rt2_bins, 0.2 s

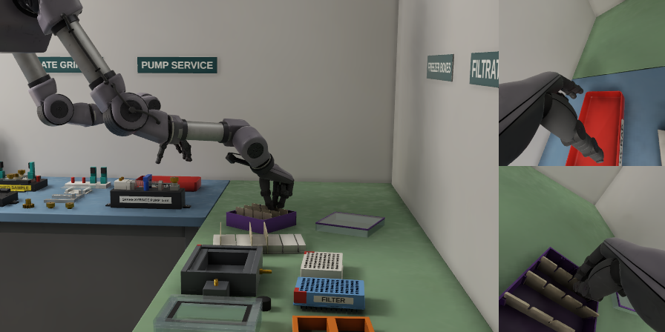R 587 -383 898, 7 3 -100, 96 26 7, 0, tips 15 38 124, 21 52 125, 5 52 125, -12 42 56, -28 40 51. L 586 209 957, 0 0 -100, -100 0 0, 96, tips 15 12 123, 26 -105 124, 5 -106 125, -16 -106 122, -40 -102 103. Base. Camera -434 -1781 1290, 55 82 -16, 83 -56 0

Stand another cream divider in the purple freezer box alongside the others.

0 128 128 135 128 128 128 255 128 127 128 128 129 128 128 129 128 128 128 128 128 128 128 128 128 128 128 128 128 0 128 128 128 128 128 128 128 128 128 128 128 128 128 128 128 128 128 128
